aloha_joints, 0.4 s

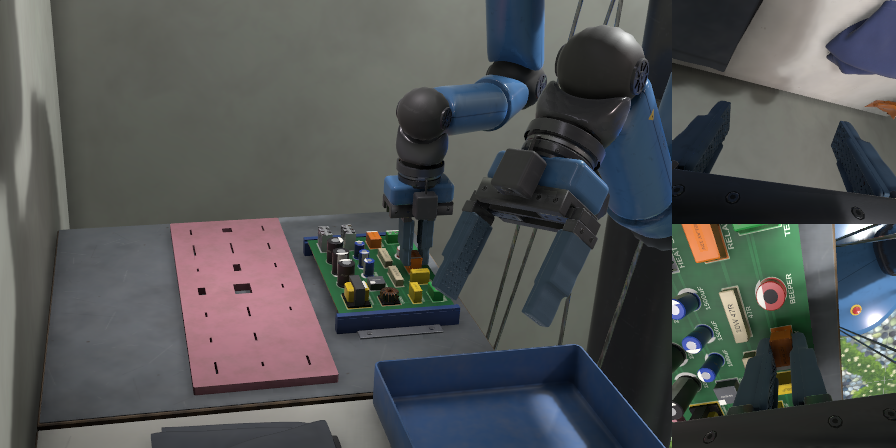R joints -23 -24 125 0 -101 -46, 270 -137 52, 0 0 -100, -93 37 0, 17. L joints 17 20 118 0 -94 -17, 607 379 315, 65 20 -73, -7 98 20, 94. Torso joints 735. Base. Camera 1129 908 700, -52 -75 -41, -83 55 3
[0.303, 0.344, 2.053, 0.003, -1.648, -0.304, 1.00, -0.395, -0.416, 2.173, 0.000, -1.761, -0.799, 0.18, 0.735, 0.000, 0.000, 0.000]

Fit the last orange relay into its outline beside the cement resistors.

[0.303, 0.344, 2.053, 0.003, -1.648, -0.304, 1.00, -0.396, -0.413, 2.165, 0.000, -1.756, -0.799, 0.13, 0.735, 0.000, 0.000, 0.000]
